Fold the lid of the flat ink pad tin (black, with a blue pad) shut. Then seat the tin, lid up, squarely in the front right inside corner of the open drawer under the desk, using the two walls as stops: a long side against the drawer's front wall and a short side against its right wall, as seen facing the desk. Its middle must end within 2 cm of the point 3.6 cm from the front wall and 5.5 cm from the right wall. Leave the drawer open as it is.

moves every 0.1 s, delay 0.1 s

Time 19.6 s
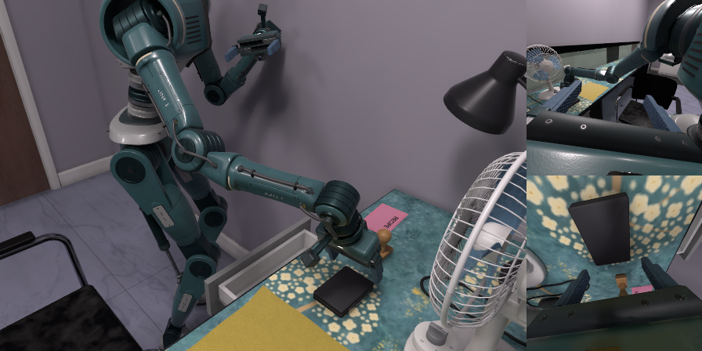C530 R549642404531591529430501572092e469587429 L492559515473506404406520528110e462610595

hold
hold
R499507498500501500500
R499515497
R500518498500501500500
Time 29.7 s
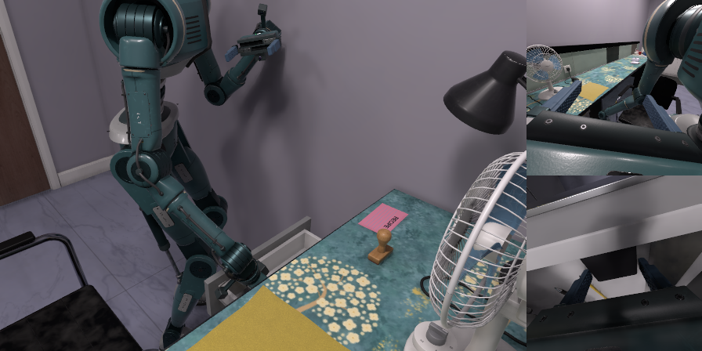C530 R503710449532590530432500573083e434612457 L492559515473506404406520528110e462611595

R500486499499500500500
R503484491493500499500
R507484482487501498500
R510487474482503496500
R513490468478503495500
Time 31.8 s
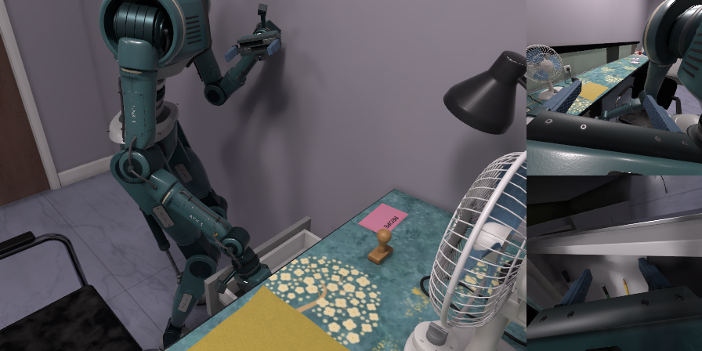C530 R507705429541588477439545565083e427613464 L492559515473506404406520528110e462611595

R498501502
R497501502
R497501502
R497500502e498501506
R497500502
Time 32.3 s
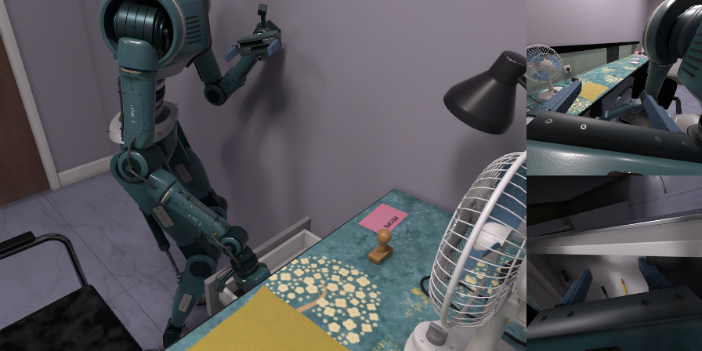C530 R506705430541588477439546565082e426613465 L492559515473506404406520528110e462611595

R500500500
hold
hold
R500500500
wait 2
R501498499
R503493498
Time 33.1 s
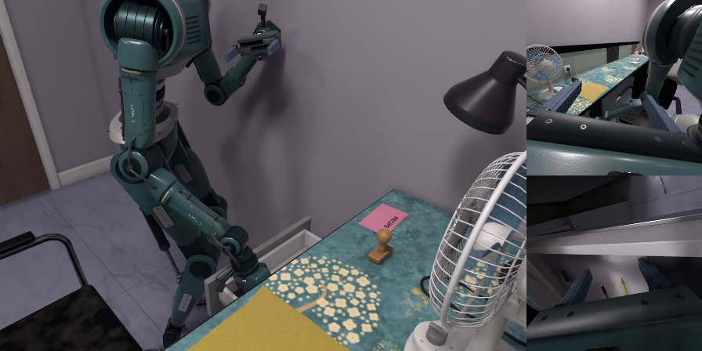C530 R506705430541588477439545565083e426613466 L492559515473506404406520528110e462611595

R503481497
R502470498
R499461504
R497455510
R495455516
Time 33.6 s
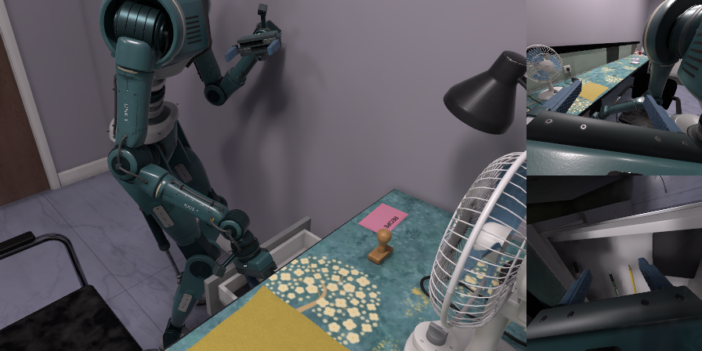C530 R506687431541588477439545565083e417611466 L492559515473506404406520528110e462611595

R494458519
R494467518
R496477513
R498488507
hold
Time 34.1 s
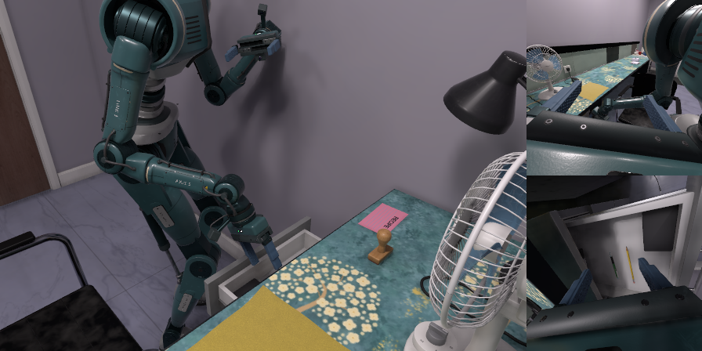C530 R504671439541588477439545565083e410610471 L492559515473506404406520528110e462611595

hold
hold
hold
hold
hold
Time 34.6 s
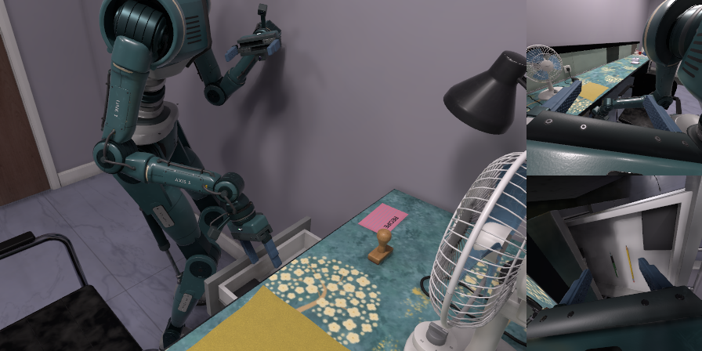C530 R504671439541588477439545565083e410610470 L492559515473506404406520528110e462611595

hold
hold
hold
hold
hold
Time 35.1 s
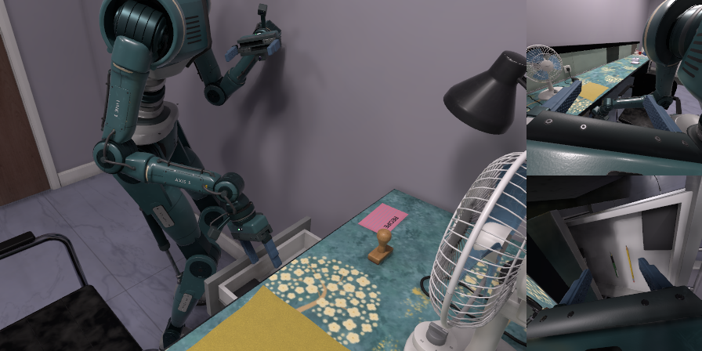C530 R504671439541588477439545565083e410610470 L492559515473506404406520528110e462611595

done
